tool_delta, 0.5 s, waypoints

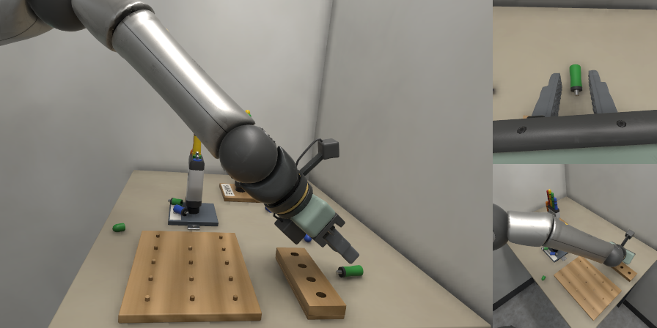R 172 231 537, 72 65 24, 32 0 -95, 31. Base. Camera 281, 2 20 98, 100 -10 0

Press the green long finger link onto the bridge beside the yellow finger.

R491499539500500500500 B500500500
